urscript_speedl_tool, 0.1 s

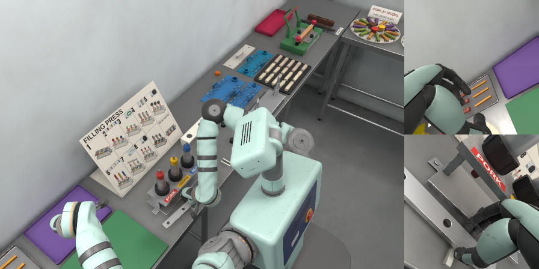R -52 1160 673, 4 100 6, -72 -2 69, 23, tips 13 21 104, 19 57 105, 5 57 105. L -359 847 395, 0 100 0, 94 0 -35, 21, tips 14 -16 90, 14 -62 92, 5 -37 63. Base. Camera 1181, 0 75 67, 100 0 0

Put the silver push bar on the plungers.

speedl(in_tool([-0.013, -0.057, -0.076, 0.00, 0.00, 0.00]), a=5) # right
rq_move(229) # right
set_thumb([0.000, 0.000, 0.000]) # right
set_index([0.000, 0.000, 0.000]) # right
set_middle([0.000, 0.000, 0.000]) # right
speedl(in_tool([0.001, -0.005, 0.002, 0.00, 0.00, 0.00]), a=5) # left
rq_move(190) # left
set_thumb([0.000, 0.000, 0.000]) # left
set_index([0.000, 0.000, 0.000]) # left
set_middle([0.000, 0.000, 0.000]) # left
set_base([0.000, 0.000, 0.00])
